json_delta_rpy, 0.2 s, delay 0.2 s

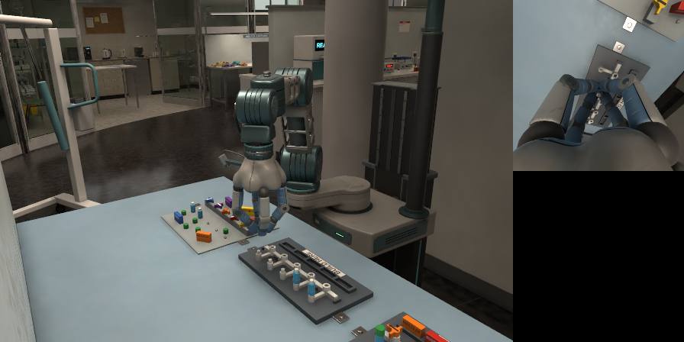R 523 225 103, -1 0 -100, -93 37 0, 8, tips 0 -13 156, 14 0 157, 0 14 157, -13 0 157. Base. Camera 928 916 502, -47 -82 -32, -86 51 -3

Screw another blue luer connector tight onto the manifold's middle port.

{"arm": {"position": {"x": -1.5, "y": 21.4, "z": -9.8}, "rotation": {"roll": -0.3, "pitch": 0.3, "yaw": 4.2}, "grip": 0.00}}
